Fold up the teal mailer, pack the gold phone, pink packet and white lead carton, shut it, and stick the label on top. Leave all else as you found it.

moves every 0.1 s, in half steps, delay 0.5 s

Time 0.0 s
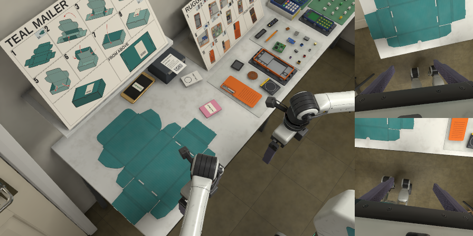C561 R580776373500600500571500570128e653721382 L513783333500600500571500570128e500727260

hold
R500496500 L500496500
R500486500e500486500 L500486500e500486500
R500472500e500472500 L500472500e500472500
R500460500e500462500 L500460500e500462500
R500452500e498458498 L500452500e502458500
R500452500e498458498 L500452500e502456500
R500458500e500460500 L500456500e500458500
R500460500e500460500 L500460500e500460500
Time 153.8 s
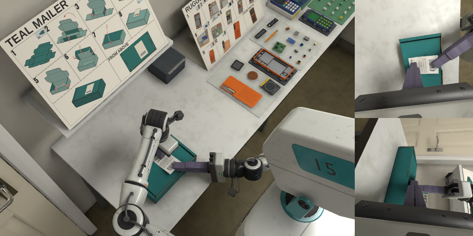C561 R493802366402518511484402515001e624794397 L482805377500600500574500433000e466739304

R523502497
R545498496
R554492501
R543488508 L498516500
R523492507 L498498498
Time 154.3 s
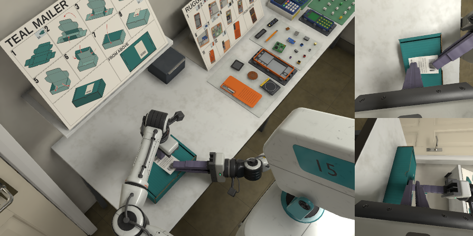C561 R493801366402517511485402514010e624794396 L482805377500600500574500433000e466739303

L503482496
R500500500 L521480479
L537492465e487496478
L528520473e492508485
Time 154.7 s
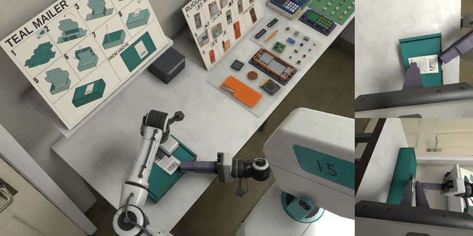C561 R503799366402518511484402515010e633791398 L482805377500600500574500433000e466739304

L509536491e499512496
L500528498e500512498
L500516500
L500496500
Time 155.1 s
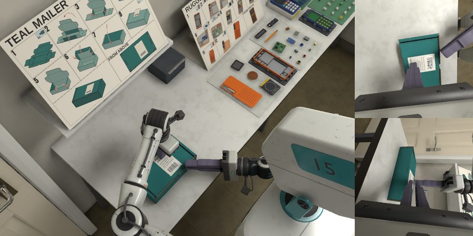C561 R504799367402518511484402515010e634790398 L485802374500600500574500432000e464739301

L503480496
L521478481
L537492467
L528520475
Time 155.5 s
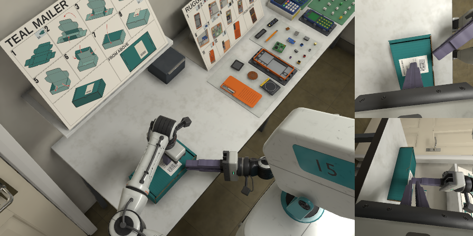C561 R504799366402518511484402515010e634790398 L487805372500600501574500433000e464740300

L509536491
L500528500
hold
hold
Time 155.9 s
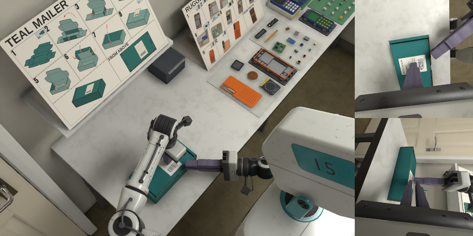C561 R504799367402518511484402515010e634791398 L490802369500600500574500433000e463739298

hold
hold
hold
R493468521487486506500 L498488500
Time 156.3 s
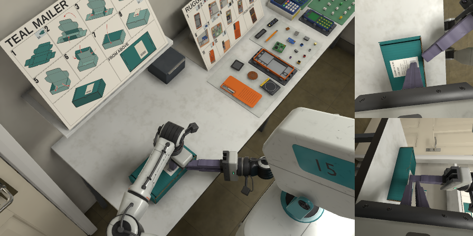C561 R504799366402518511484402515010e634790398 L493805367500600500574500433000e463741298

R490438543476470515500 L496456497500500500540
R492430557474464515500 L478430481500500500540e485460476
R498440560476466511540 L463426457500500500540
R504460563488476498540 L451446445500500500540
R512482564500484486540 L447470442498500500540
R514494558509492481540 L452482449498500500540
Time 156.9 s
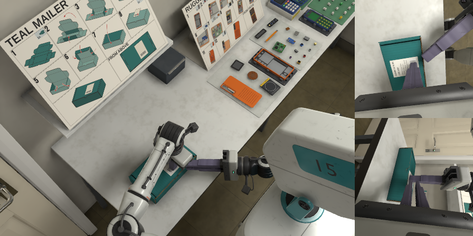C561 R503795370401515503486403520010e637783404 L492803367500600500574500433000e462739298

R516500545513500482524 L463488459
R518504533515504480500e499414526 L472492468500500500500
R518506529515506480500e497420520 L475494472
R518508529517506480500e496430514 L473494472
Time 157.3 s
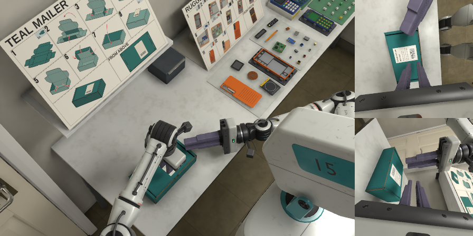C561 R503784383403511481483406529035e641764416 L484790358500600500574500433040e457733286

R520506531517506478500e497430510 L472492468
R526506534522508473500e497434506 L465490461
R531504536529512467500e498444502 L458488454e496494473
R534506533529512466500e498474502 L454488449e498494443
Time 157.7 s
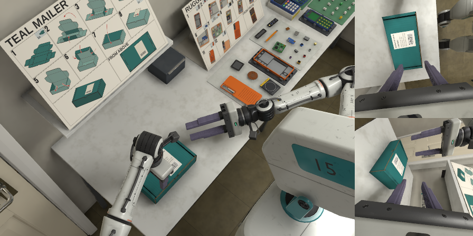C561 R507784392405527482469407521060e641744422 L476787349500600500574500433069e455732277

R523504521517508478500 L446486438
R509502507e494478501 L440482433e498496457
R500500502502500498500e494478503 L461490457e506496456
L486498484e502492482
